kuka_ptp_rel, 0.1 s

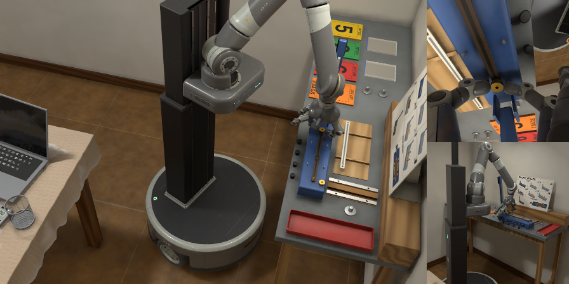R joints -61 35 -50 131 50 49 127, 434 161 72, -2 18 -98, -100 -5 1, 21, tips 0 -24 158, 30 111 168, 0 20 159, -30 111 167. Torso joints 783. Base. Camera 921 -1196 1495, -40 54 -74, 79 61 2

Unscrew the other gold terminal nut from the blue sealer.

PTP_REL {A1 -0.29, A2 0.03, A3 -0.28, A4 0.34, A5 0.78, A6 -0.26, A7 1.68}
GRIP(3.2)
SET_thumb({thumb_x 0.0, thumb_y 1.0, thumb_z 0.0})
SET_middle({middle_x 0.0, middle_y -1.0, middle_z -0.1})
